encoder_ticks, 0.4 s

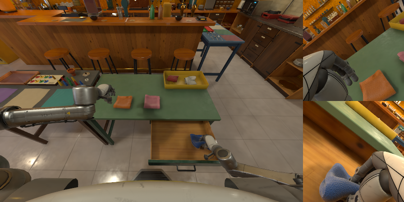R joints 1 67 -70 100 -48 -38 123, 384 -388 714, 17 0 -99, 99 -1 17, 9, tips 15 33 136, 25 57 135, 6 58 135, -11 54 132. L joints 44 73 -69 137 15 -70 88, 560 253 1033, 18 -1 -98, -98 1 -18, 42, tips 14 -22 134, 25 -79 135, 7 -80 135, -11 -80 131. Torso joints 821. Base. Head 0 50. Camera 131 -1 1515, 64 0 -77, 0 -100 0
2063,2813,1247,3181,1507,1611,3451,9,15,33,136,25,57,135,6,58,135,-11,54,132,2547,2879,1264,3609,2222,1247,3054,42,14,-22,134,25,-79,135,7,-80,135,-11,-80,131,821,0,0,2048,2047,2616

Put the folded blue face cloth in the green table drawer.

2064,2815,1242,3184,1520,1613,3441,0,19,58,128,23,48,132,6,52,132,-11,52,131,2547,2879,1264,3609,2222,1247,3054,42,14,-22,134,25,-80,135,7,-79,135,-11,-80,131,821,0,0,2048,2047,2616
